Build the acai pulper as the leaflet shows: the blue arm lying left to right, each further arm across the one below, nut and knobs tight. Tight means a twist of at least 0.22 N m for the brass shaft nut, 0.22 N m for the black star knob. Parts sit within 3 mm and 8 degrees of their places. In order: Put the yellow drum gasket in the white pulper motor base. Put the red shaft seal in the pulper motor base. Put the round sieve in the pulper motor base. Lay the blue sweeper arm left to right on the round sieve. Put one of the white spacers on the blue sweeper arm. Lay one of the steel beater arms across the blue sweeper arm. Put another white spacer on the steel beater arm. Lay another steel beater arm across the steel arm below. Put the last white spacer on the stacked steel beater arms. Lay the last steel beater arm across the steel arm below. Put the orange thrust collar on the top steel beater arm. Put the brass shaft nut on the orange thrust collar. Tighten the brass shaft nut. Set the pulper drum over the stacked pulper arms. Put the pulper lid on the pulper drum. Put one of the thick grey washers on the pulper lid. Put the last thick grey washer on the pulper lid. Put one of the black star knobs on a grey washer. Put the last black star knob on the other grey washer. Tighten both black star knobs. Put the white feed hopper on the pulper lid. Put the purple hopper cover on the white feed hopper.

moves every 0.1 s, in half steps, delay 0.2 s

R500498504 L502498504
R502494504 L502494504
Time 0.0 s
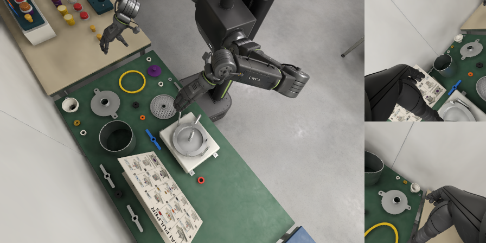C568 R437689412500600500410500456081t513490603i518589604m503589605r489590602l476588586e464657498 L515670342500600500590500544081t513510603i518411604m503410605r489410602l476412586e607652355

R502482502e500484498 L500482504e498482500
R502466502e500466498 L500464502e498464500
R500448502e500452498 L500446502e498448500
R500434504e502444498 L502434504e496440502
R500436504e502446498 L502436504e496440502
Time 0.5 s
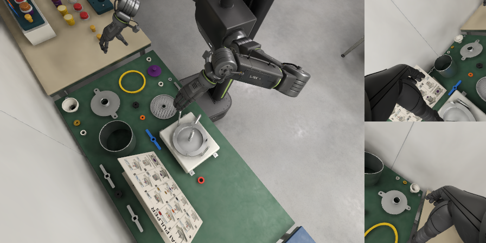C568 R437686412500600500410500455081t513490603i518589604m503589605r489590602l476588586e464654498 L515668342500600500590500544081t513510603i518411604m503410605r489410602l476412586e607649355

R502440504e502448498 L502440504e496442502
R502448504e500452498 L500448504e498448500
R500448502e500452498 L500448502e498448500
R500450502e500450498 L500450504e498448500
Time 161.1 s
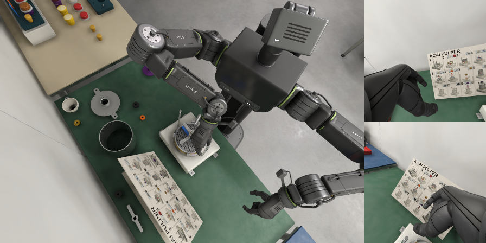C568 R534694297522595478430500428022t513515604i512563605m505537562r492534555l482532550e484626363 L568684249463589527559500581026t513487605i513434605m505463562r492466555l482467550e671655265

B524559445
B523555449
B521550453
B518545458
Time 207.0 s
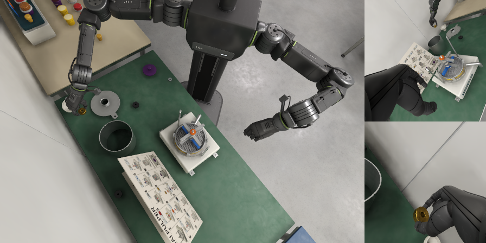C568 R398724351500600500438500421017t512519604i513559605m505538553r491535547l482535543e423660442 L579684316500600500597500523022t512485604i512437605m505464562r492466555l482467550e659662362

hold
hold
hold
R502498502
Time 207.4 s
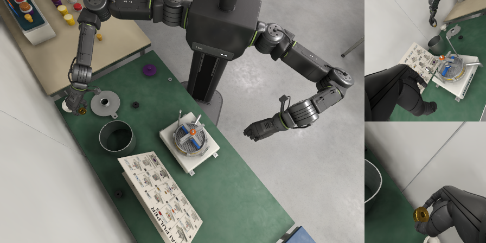C568 R398724351500600500438500421017t512519604i513559605m505538553r491535547l482535543e423660442 L579684316500600500597500523022t512485604i512437605m505464562r492466555l482467550e659662362

hold
B500507500
B500519500
Rt503517496r500501499 B501533500
B502545499
B502555499
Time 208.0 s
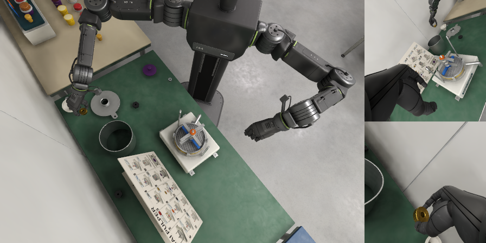C568 R400725350500600500438500421017t512519604i513559605m505538553r491535547l482535543e426660441 L581684316501600499597500523022t512484604i512437605m505464562r492466555l482467550e662662361

B502561499
B502563499
B502561498
B502557498
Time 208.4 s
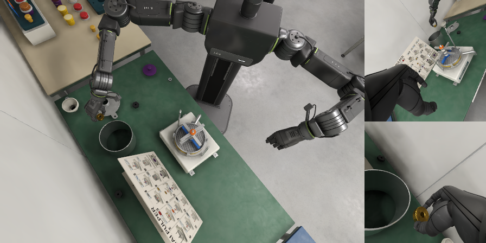C568 R422724343500600500438500422017t514519604i513559605m505538553r491536547l482535543e447660434 L604685308500600500597500523022t512485604i512437605m505464562r492466555l482467550e683662354

B502550499
B501539499
B501526500
B500513500
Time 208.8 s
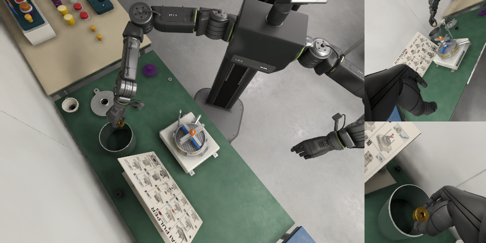C568 R445724336499600500438500422017t514519604i513559605m505538553r491536547l482535543e470660427 L626685300500600500597500523022t512485604i512437605m505464562r492466555l482467550e706662346

hold
hold
hold
hold
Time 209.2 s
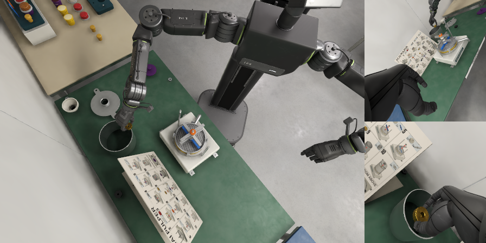C568 R451724334500600500437500422017t514519604i513559605m505538553r491536547l482535543e477660425 L632684298500600500597500523022t512485604i512437605m505464562r492466555l482467550e712662343

hold
hold
hold
hold
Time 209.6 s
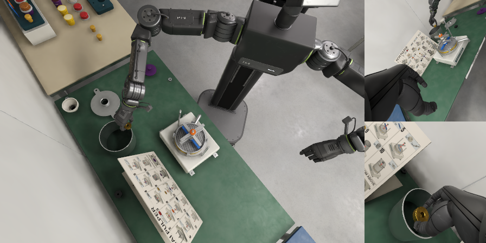C568 R451724334500600500438500422017t514519604i513559605m505538553r491536547l482535543e477660425 L632685298500600500597500523022t512485604i512437605m505464562r492466555l482467550e712662344

R522492500500494500500
R546484498500486500500
R580474493500478500500
R602468491500470500500
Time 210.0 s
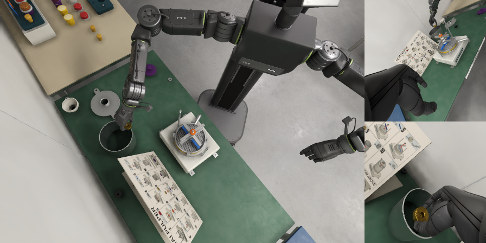C568 R452724334500600500438500421017t514519604i513559605m505538553r491536547l482535543e477660425 L632684298500600500597500523022t512485604i512437605m505464562r492466555l482467550e712662344

R618464489500466500500
R624462489500462500500
R628460491500462500500
R629460488500460498500
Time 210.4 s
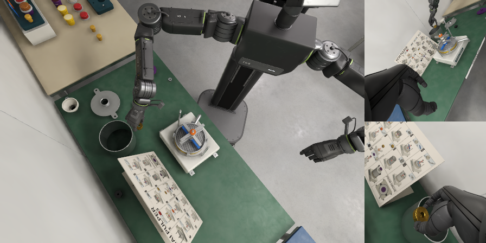C568 R467719332499600500451499413017t514519604i513559605m505538553r491536547l482535543e477660427 L632684298500600500597500523022t512485604i512437605m505464562r492466555l482467550e712662344

R629460488500460498500e502480476
R629460488500460498500
R630460490502462500500
R630462490502462500500
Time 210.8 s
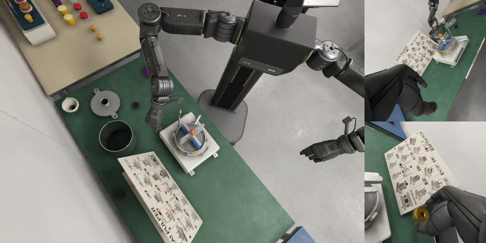C568 R492712330499600499475499403017t514519604i513559605m505538553r491536547l482535543e477657424 L632684298500600500597500523022t512485604i512437605m505464562r492466555l482467550e712662344

R629466488500462498500
R625474489500462498500
R604492493500466498500
R578512495500472498500
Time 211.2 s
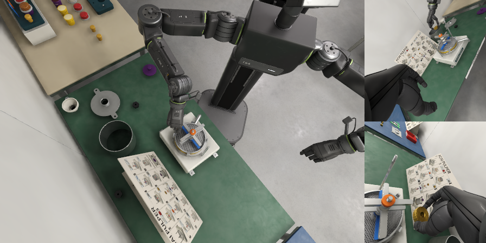C568 R511706328499600500494500400017t514519604i513559605m505538553r491536547l482535543e477655418 L632684298500600500597500523022t512485604i512437605m505464562r492466555l482467550e712662344

R544516498
hold
Rt500517496
R502500504
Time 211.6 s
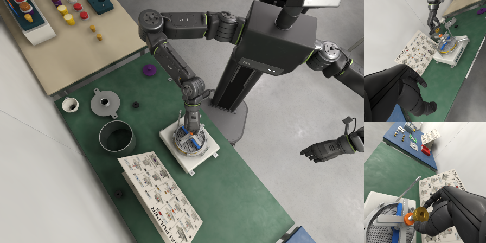C568 R526707326499600499511499401017t514519604i513559605m505538553r491536547l482535543e478653410 L632685298500600500597500523022t512485604i512437605m505464562r492466555l482467550e712662344

hold
hold
R498510500e503496492
R496522500
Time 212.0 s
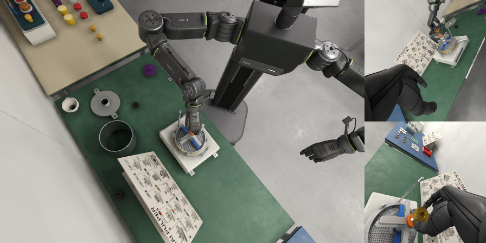C568 R526707326500600499511499401017t512519604i513559605m505538553r491536547l482535543e478654410 L632684298500600500597500523022t512485604i512437605m505464562r492466555l482467550e712662344

R498528502
R498526504
R500516502
Rt503518495
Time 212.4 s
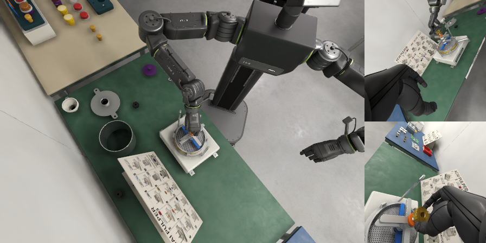C568 R526710326500600499511500401017t512519604i513559605m505538553r491536547l482535543e478654410 L632684298500600500597500523022t512485604i512437605m505464562r492466555l482467550e712662344

hold
hold
R502500502500496502500t502514497i501487497
R502502502500490502500t500505499i500496499
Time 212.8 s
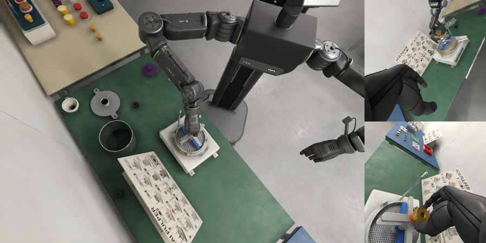C568 R526713326500600499511499401017t513519604i513559605m505538553r491536547l482535543e478654409 L632684298500600500597500523022t512485604i512437605m505464562r492466555l482467550e712662344

R504502500500478500500t500499500i500501500
R504504500500462500500t500499500
R504504502502432500500t500498500i501502500
R502504502502404500500t500498500i500502500
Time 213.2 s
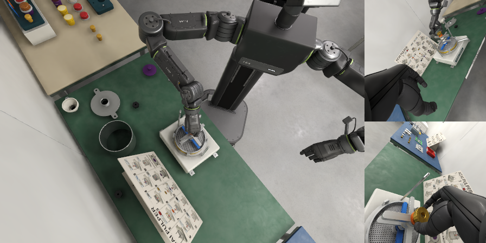C568 R526713326499600500519500402019t513517605i513560605m505538553r491536547l482535543e478654409 L632684298500600500597500523022t512485604i512437605m505464562r492466555l482467550e712662344

R500500500500386500500i500503500
R500496500500378498500i500501500
R500496500500374496500t500499500i500501500m500499504r500499503l500499502
R502496502500372496500m500500505l501498503e523514424
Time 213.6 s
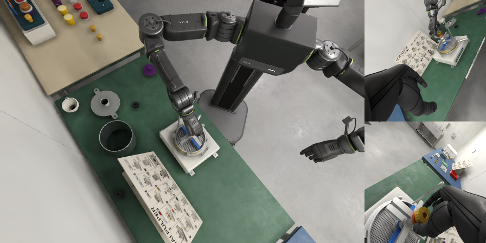C568 R526714326498600501568502426023t513515605i513563605m505538553r491536547l482535543e479655408 L632684298500600500597500523022t512485604i512437605m505464562r492466555l482467550e712662344

R504496502500372496500i499501500m500500505r500498506l500498505
R504496502500380498500m500500505r500499503l500499502e538502408
R502496502502414498500m500500504l500500501
Rm500499504r500500502l501500501
